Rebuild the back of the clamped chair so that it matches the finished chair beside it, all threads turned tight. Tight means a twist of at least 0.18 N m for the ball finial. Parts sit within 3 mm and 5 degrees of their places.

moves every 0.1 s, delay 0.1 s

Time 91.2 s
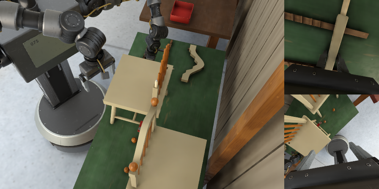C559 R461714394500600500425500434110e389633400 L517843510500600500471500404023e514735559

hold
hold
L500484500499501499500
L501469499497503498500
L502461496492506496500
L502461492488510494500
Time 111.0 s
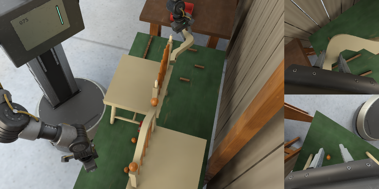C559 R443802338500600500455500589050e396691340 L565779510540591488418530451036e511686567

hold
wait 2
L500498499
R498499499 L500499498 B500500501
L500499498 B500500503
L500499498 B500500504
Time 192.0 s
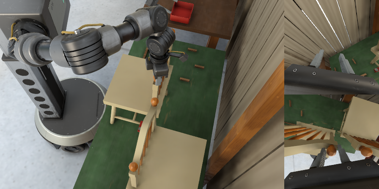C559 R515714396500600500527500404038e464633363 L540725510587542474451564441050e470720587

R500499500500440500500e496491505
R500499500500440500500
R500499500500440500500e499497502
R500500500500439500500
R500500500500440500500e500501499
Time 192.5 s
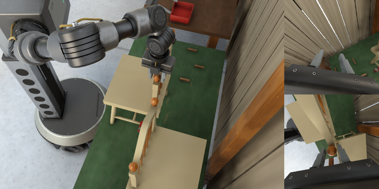C559 R515714396500600500599500485038e462630365 L540725510587542474451564441050e470720587

R500500500500440500500
R500500500500440500500
R500500500500440500500e500501499
R499499500500439500500
R500500500500440500500e501502498
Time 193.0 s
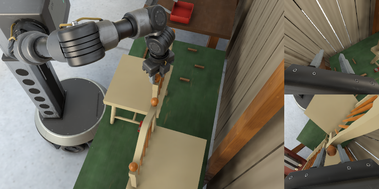C559 R515714396500600500571500570038e462629366 L540725510587542474451564441050e470720587

R500500500500440500500
R500500500500439500500e500500500
R499500500500439500500e500502499
R500500500500439500500
R500500500500440500500e501502499
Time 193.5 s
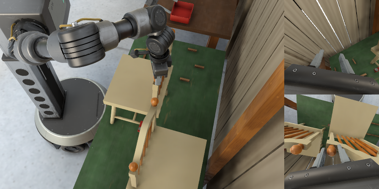C559 R515714396500600500475500597038e462629365 L540725510587542474451564441050e470720587

R500499500500440500500
R500500500500439500500
R500500500500440501500e501501500
R499500500500439501500
R500500500500439500500e501504497
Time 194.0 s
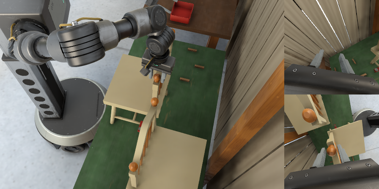C559 R515714396500600500404500528038e462629366 L540725510587542474451564441050e470720587

R500500500500440500500
R500500500500440500500
R500499500500443500500
R500499500500463500500
R499500500500484501500
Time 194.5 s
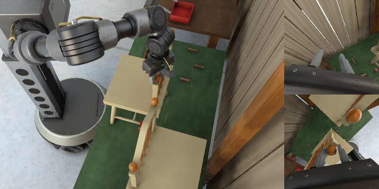C559 R515714396500600500425500434038e461628366 L540725510587542474451564441050e470720587

hold
R500500500500500500462
hold
hold
hold
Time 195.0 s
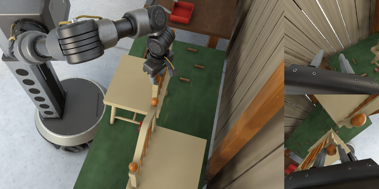C559 R515714396500600500429500429038e461628367 L540725510587542474451564441050e470720587

hold
hold
hold
hold
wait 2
R500500500500523500500
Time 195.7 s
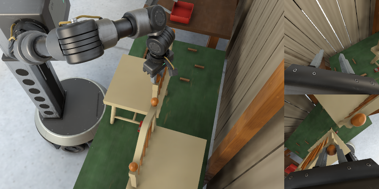C559 R515714396500600500429500429028e461628367 L540725510587542474451564441050e470720587

R500500500500546500500
R500501500500559500500
R500501500500560500500
R500501500500560500500
R500501500500561500500e503507495
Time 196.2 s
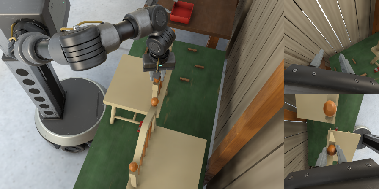C559 R515714396500600500400500502028e463631365 L540725510587542474451564441050e470720587

R500501500500561500500
R499501500500560500500e500500499
R499501500500560500500
R500501500500560500500e500501500
R500501500500559500500e499499501
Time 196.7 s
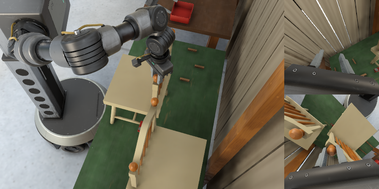C559 R515714396500600500451500587028e464633363 L540725510587542474451564441050e469720587

R500501500500560500500
R500501500500560500500e500499500
R500501500500560500500e500499501
R500501500500560500500
R500502500500560500500e500501500
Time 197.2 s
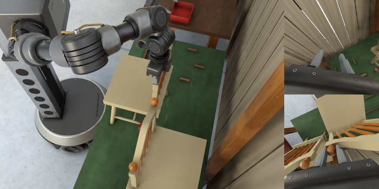C559 R515714396500600500550500587028e463633363 L540725510587542474451564441050e470720587

R500502499500560500500e500499501
R500502500500560500500
R500502500500559500500e500500500
R500502499500560501500
R500502500500561501500e500500500
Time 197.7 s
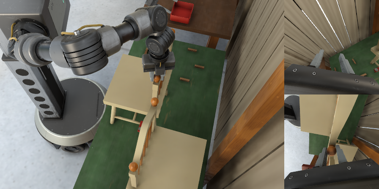C559 R515714396500600500600500502028e464634363 L540725510587542474451564441050e470720587

R500502500500560500500e500499501
R500502500500560500500
R499502500500560500500e501503499
R500502500500560500500e500499500
R500502499500560500500
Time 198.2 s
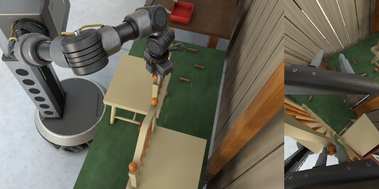C559 R515714396500600500552499415028e464634363 L540725510587542474451564441050e470720587

R500502500500560500500e502505497
R500502499501557500510
R500502499501536500500
R500502500500516500500
R500500501500503500500
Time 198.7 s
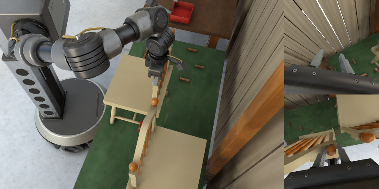C559 R515714396500600500472500404038e464636362 L540725510587542474451564441050e470720587

R500499501500496500500
R500499500500477500500
R500499500500455500500e497492504
R500499500500442500500
R499499500500440500500
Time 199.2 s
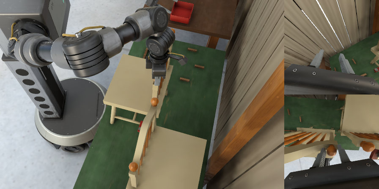C559 R515714396500600500510500401038e464635362 L540725510587542474451564441050e470720587

R500499500500439500500e496491505
R500499500500440500500
R500500500500440500500
R500500500500439500500
R500500500500439500500
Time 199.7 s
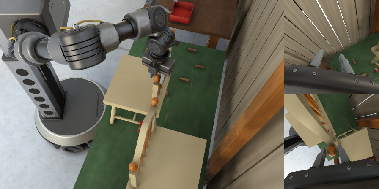C559 R515714396500600500591500458038e462630365 L540725510587542474451564441050e470720587

R500500500500439500500e499498502
R500500500500440500500e501503499
R500500500500440500500
R500500499500440500500e500500499
R499499500500440500500
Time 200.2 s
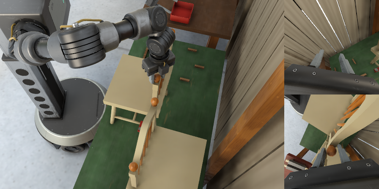C559 R515714396500600500581500558038e462630365 L540725510587542474451564441050e470720587

R499499500500440500500e500500500
R500500500500440500500e501503498
R500500500500440500500
R500500500500440500500e500500500
R500500500500439500500
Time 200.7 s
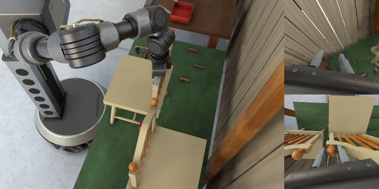C559 R515714396500600500492500600038e462630365 L540725510587542474451564441050e470720587

R500500500500439500500e500500500
R500500500500440500500e501502498
R500500500501439500500
R500500500501440500500e500500499
R499499500500440500500
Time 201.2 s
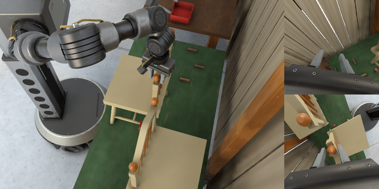C559 R515714396500600500410500543038e462630365 L540725510587542474451564441050e470720587

R499500500500440500500e500500501
R500500500500439500500e501503499
R500500500500440500500
R500500500500444500500
R500500500500463500500
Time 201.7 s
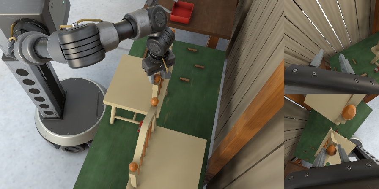C559 R515714396500600500417500444038e462630365 L540725510587542474451564441050e470720587

R500499500500484500500
hold
R500500500500500500462
hold
hold
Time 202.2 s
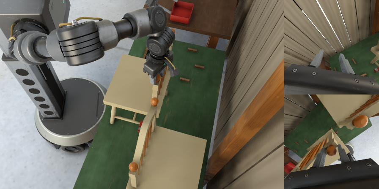C559 R515714396500600500433500426033e461628366 L540725510587542474451564441050e470720587

hold
hold
hold
R500500500500523500500
R500500500500547500500
R500501500500560500500
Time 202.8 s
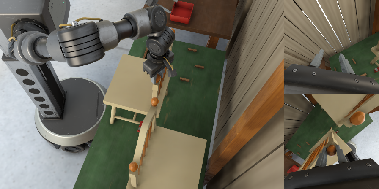C559 R515714396500600500420500440028e462629366 L540725510587542474451564441050e470720587

R500501500500561500500
R499501500500561500500
R500501500500560500500e503507496
R500501500500561500500e501502500
R500501500500561500500e500499501
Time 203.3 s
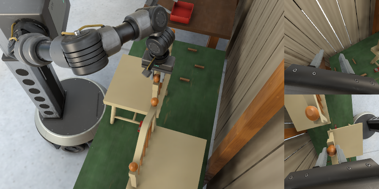C559 R515714396500600500408500540028e464634363 L540725510587542474451564441050e470720587

R499501500500560500500
R500501500500559500500e500499500
R500501500500560500500
R500501500500561500500e500500501
R500501500500561500500e499499501
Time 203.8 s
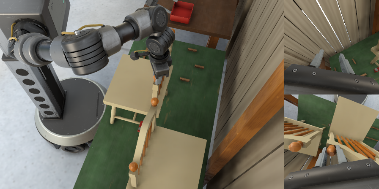C559 R515714396500600500487500599028e464633363 L540725510587542474451564441050e470720587

R500501500500560500500
R500501500500560500500e501502499
R500501499500561500500e500499500
R500501499500561500500
R500501500500561500500e500499500
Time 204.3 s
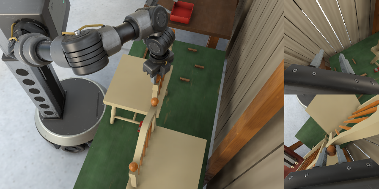C559 R515714396500600500579500561028e464634363 L540725510587542474451564441050e470720587

R500501500500561500500e499499501
R500502500500561500500
R500502500500560500500e499499500
R500502500500561500500
R500502500500561500500e501501499
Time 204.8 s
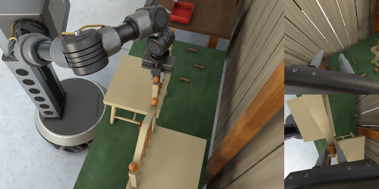C559 R515714396500600500593500462028e464634363 L540725510587542474451564441050e470720587

R500502499500560500500e500500500
R500502499500560500500
R500502499500561500500e501504498
R500502499500561500500e500501500
R500502499500557500510e499498501
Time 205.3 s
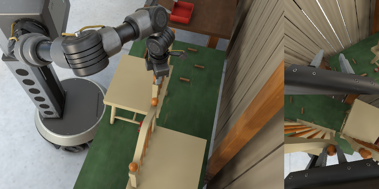C559 R515714396500600500514500401028e464634363 L540725510587542474451564441050e470720587

R500502500500537500500
R500502500500515500500
hold
R499499500500496500500
R499499500500477500500
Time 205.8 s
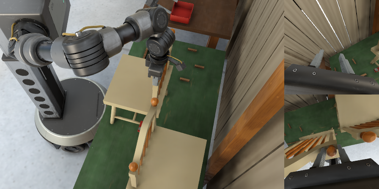C559 R515715396500600500471500404038e464634363 L540725510587542474451564441050e470720587

R500499500500456500500e497493504
R500499500500442500500
R500499500500439500500
R500499500500440500500e497491506
R500499500500439500500e499495503
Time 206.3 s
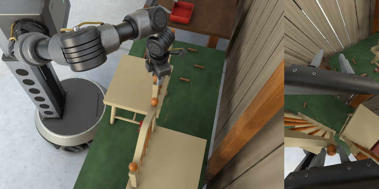C559 R515715396500600500549500413038e463632364 L540725510587542474451564441050e470720587

R500499500500439500500
R500500500500440500500
R500500500500439500500e500501500
R499500500500439500500
R500500500500440500500e501503498
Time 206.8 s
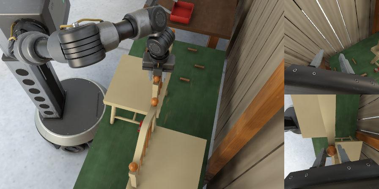C559 R515714396500600500600500499038e462630365 L540725510587542474451564441050e470720587

R500500500500439500500
R500500500500440500500
R499500500500440500500e500500500
R500500500500440500500
R500500500500439500500e501503498
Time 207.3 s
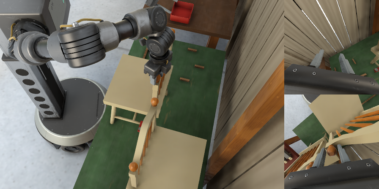C559 R515714396500600500552500585038e462630365 L540725510587542474451564441050e470720587

R500500500500439500500
R500500500500440500500
R500499500500440500500e500501499
R499499500500440500500
R500500500500440500500e501504497
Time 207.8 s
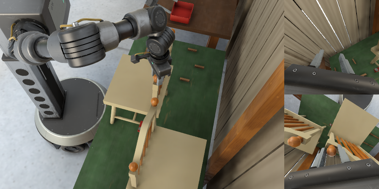C559 R515714396500600500452500588038e462630366 L540725510587542474451564441050e470720587

R500500500500439500500
R500500500500439500500
R500500500500439500500e500500500
R499500500500440501500
R500500500500440501500
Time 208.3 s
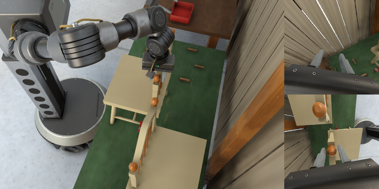C559 R515714396500600500400500503038e462630365 L540725510587542474451564441050e470720587

R500500500500440500500e500500500
R500499500500443500500
R499500500500462500500
hold
R500500500500497500500
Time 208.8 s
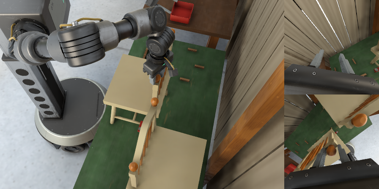C559 R515714396500600500431500427038e462629366 L540725510587542474451564441050e470720587

R500500500500500500462
R500500500
hold
hold
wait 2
R500500500500523500500
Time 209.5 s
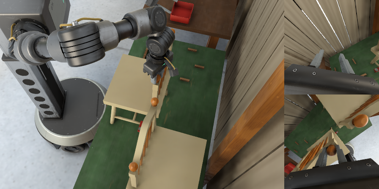C559 R515714396500600500432500427028e462629366 L540725510587542474451564441050e470720587

R500500500500546500500
R500500500500559500500
R500501500500561500500
R500501500500560500500
R500501500500560500500e502505497
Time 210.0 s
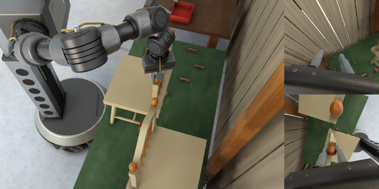C559 R515714396500600500401500489028e463633364 L540725510587542474451564441050e470720587

R500501500500560500500e499499500
R499501500500560500500
R499501500500561500500e500502498
R500501500500561500500e500499500
R500501500500561500500
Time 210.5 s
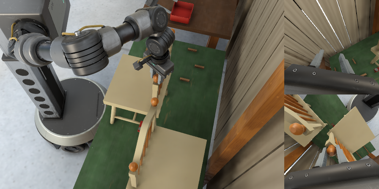C559 R515714396500600500440500580028e464634363 L540725510587542474451564441050e470720587

R500501500500560500500e500500500
R500501500500561500500e499499501
R500501500500561500500
R500501500500560500500e500499501
R500501499500560500500
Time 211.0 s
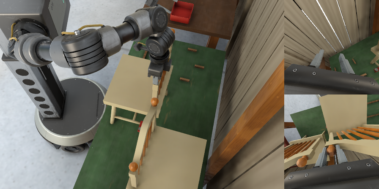C559 R515715396500600500539500592028e464634363 L540725510587542474451564441050e470720587

R500501500500561500500e501501499
R500501500500560500500e500499501
R500501500500561500500
R500501500500561500500e500501500
R500501500500561500500e500499501
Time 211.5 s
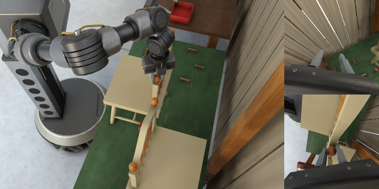C559 R515715396500600500600500503028e464634363 L540725510587542474451564441050e470720587

R500501500500561501500
R500501500500561500500e500500500
R500501500500560500500e499498501
R499501500500561500500
R500501500500560500500e500501499
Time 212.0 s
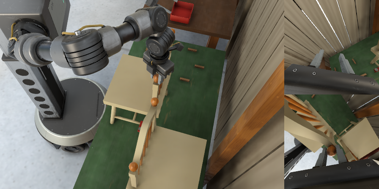C559 R515715396500600500561500421028e464634363 L540725510587542474451564441050e470720587

R500501499501561500500e500500500
R500501500500557500510
R500501500500538500500
hold
R500501499501503500500
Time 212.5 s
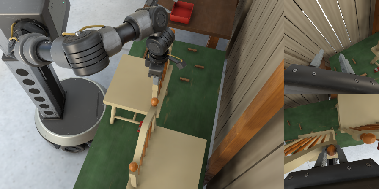C559 R515715396500600499471499404038e464635363 L540725510587542474451564441050e470720587

R499500500500496500500
R499499501500477500500e498495503
R500499501500455500500
R500499500500443500500
R500499500500439500500e496490505
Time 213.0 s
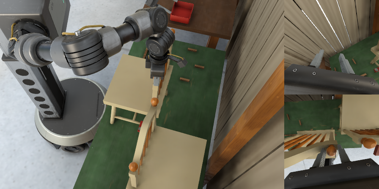C559 R515715396500600500499500400038e464634363 L540725510587542474451564441050e470720587

R500499500500440500500
R500499500500440500500
R500500500500440500500e499498501
R500500500500439500500
R500500500500440500500e501502499
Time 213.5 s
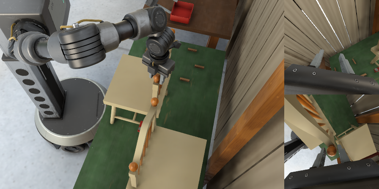C559 R515715396500600500586500449038e462630365 L540725510587542474451564441050e470720587

R500500500500439500500
R500500500500439500500
R500500500500439500500e500500500
R499500500500440500500
R499500500500440500500e501503498
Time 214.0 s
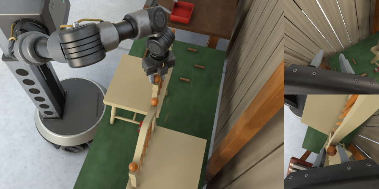C559 R515715396500600500587500549038e462630365 L540725510587542474451564441050e470720587

R500500499500439500500
R500500500500439500500
R500499500500440500500e501500500
R500499501500440500500
R500500500500440500500e501503498
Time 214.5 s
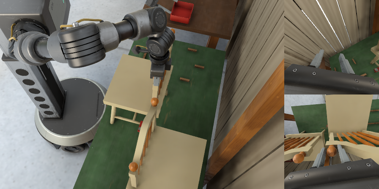C559 R515715396500600500502500600038e462630365 L540725510587542474451564441050e470720587

R500500499500440500500
R500500500500439500500
R500499500500439500500e500501499
R499500500500439500500
R500500500500439500500e502504497
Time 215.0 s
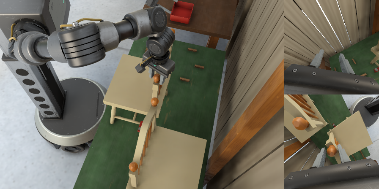C559 R515715396500600500415500553038e462630365 L540725510587542474451564441050e470720587

R500500500500439500500
R500500500500440501500
R499500500500440501500
R500500500500444500500e499499501
R500499500500463500500
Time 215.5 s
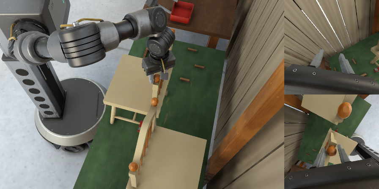C559 R515715396499600500412499453038e462629366 L540725510587542474451564441050e470720587

R500500500500485500500
hold
R500500500500500500462
hold
hold
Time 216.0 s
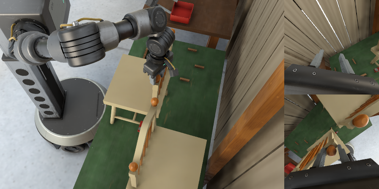C559 R515715396500600500432500427038e462629366 L540725510587542474451564441050e470720587

hold
hold
hold
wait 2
R499500500500523500500
R499500500500546500500
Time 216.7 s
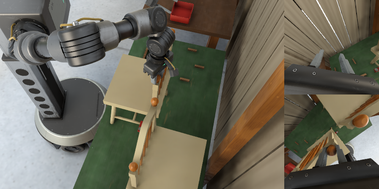C559 R515715396500600500431500428028e462629366 L540725510587542474451564441050e470720587

R500501500500559500500
R500501500500559500500
R500501500500560500500
R500501500500560500500e502504498
R500501500500560500500e500500500
